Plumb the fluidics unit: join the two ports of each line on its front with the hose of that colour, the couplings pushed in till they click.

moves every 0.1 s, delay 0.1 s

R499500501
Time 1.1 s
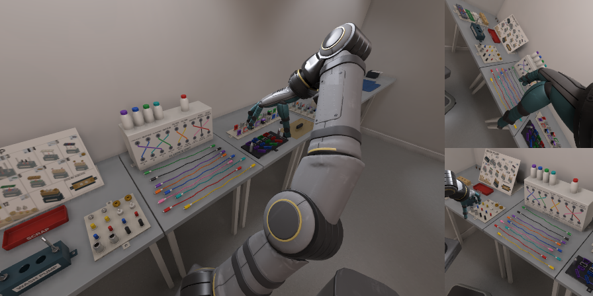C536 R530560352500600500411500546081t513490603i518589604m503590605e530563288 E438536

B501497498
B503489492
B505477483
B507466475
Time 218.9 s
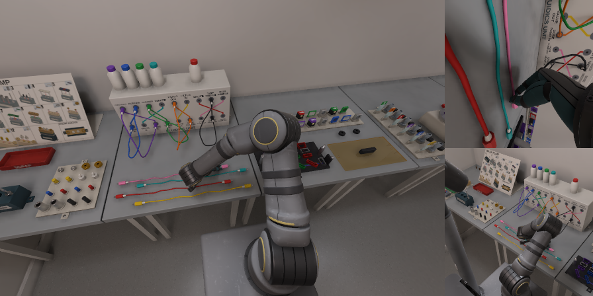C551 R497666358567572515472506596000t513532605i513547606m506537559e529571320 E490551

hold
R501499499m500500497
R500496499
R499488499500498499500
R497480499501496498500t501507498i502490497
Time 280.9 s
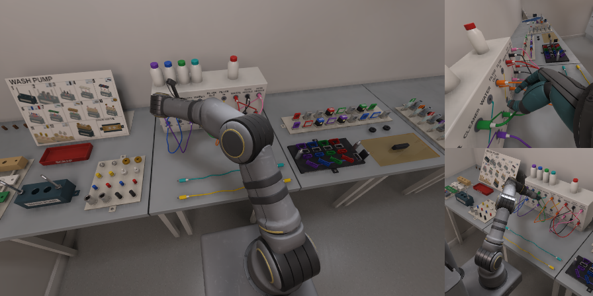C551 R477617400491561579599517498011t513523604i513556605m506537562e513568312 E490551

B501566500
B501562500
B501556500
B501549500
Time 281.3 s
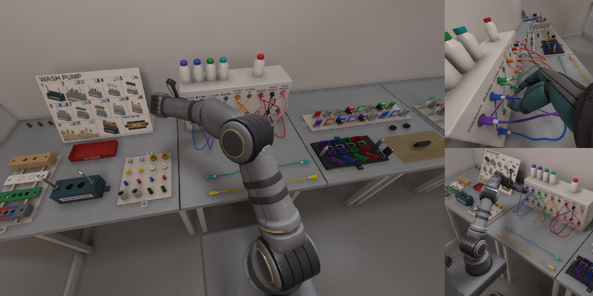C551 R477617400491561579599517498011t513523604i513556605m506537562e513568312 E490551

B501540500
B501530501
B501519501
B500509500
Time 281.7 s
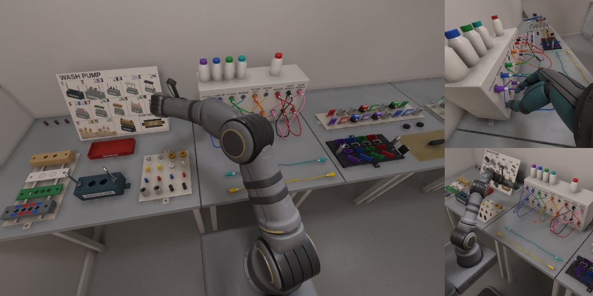C551 R478617400491561579599517498011t513523604i513556605m506537562e514568312 E490551

hold
hold
hold
hold
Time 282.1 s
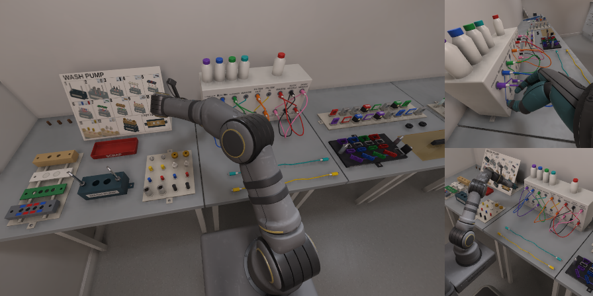C551 R477617400491561579599517498011t513523604i513556605m506537562e513568312 E490551

hold
Re507504507
Re512507512
Re515510515
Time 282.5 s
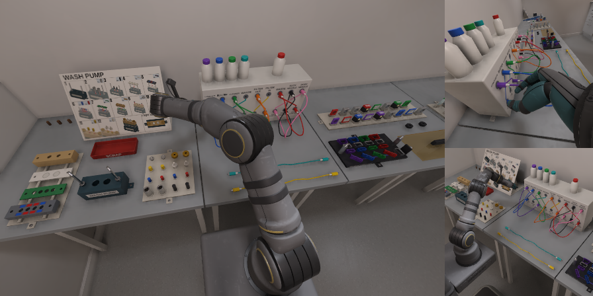C551 R477617400491561579599517498011t513523604i513556605m506537562e513568313 E490551

Re514511515
R502500500e515511513
R505499497500497502500e518501506
R510500493500494503500
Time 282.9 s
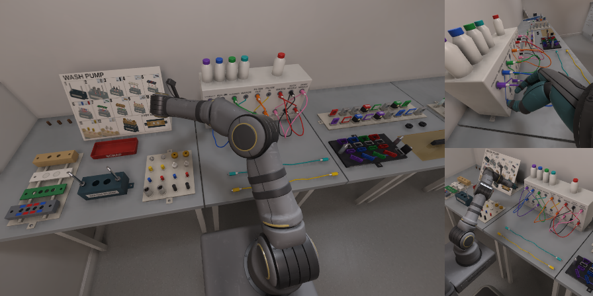C551 R477617400491561579599517498011t513523604i513556605m506537562e518572318 E490551

R517500486500488506500
R524501479500483509500
R533502472499478511500
R538503467498474512500
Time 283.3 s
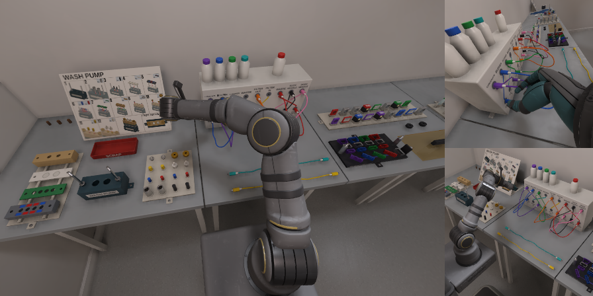C551 R481617396478560577597523510011t513523604i513556605m506537562e529565314 E490551

R539507465497473510500e540460431
R537512466497473508500
R535519468497473505500
R534525471497472503500e504485450
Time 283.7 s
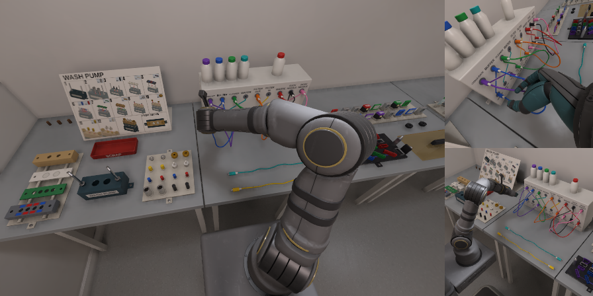C551 R493619384448556564586535538011t513523604i513556605m506537562e544551293 E490551

R534530472497472502500e520496471
R535533472498470501500e554511490
R535535472501469500500e579526498
R533536471503468499500e585538498
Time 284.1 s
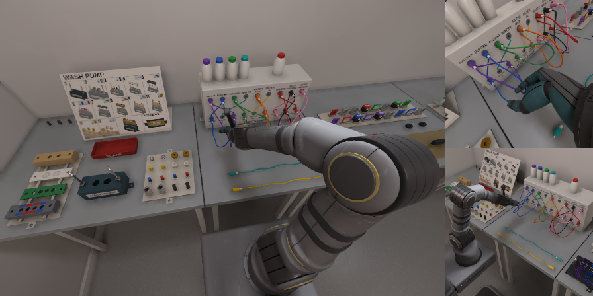C551 R504628374429557542568538563011t513523604i513556605m506537562e550548280 E490551

R531537472506469497500e576545493
R530536473509470496500
R528535474512470495500
R526535475513471496500
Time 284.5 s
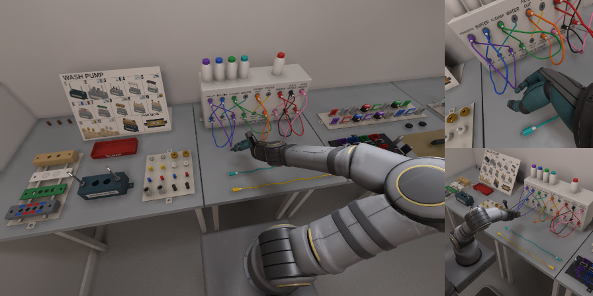C551 R514641363419557517540532586011t513523604i513556605m506537562e578562278 E490551

R522534479514472497500
R517532483513475498500
R511528489511479499500
R504523494509484499500
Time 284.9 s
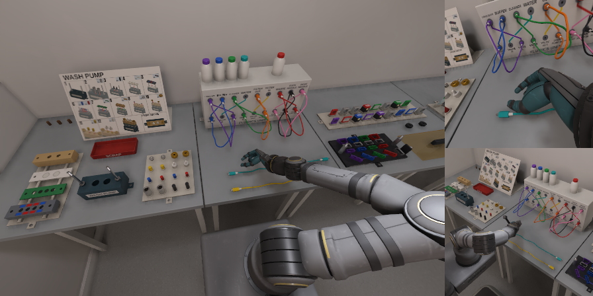C551 R522652354419558499510515598011t513523604i513556605m506537562e592579273 E490551

R499517498506490499500
R497512499
R496507500
hold
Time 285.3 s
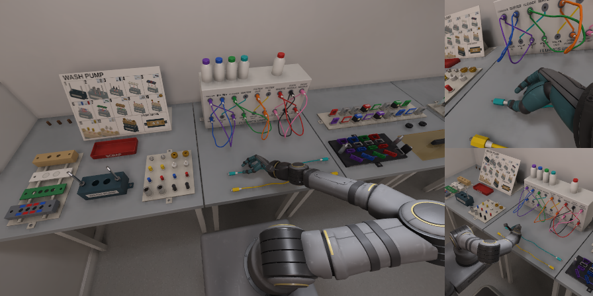C551 R523659352420559492495507600011t513523604i513556605m506537562e596588274 E490551

R498501501
hold
hold
hold
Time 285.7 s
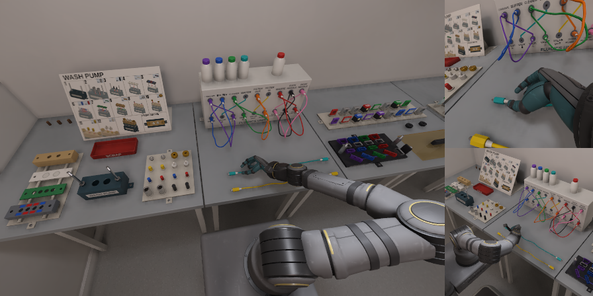C551 R522660352420560492495507600011t513523604i513556605m506537562e596589274 E490551

hold
R499500501
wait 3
R496501500
R492503499
R487506499
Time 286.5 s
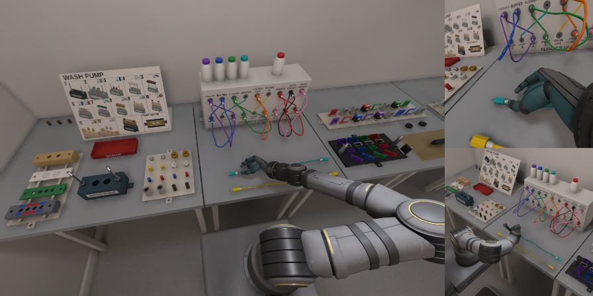C551 R521660352420560492495507600011t513523604i513556605m506537562e596589275 E490551

R484509498
R486512499
R490513499
R495511500
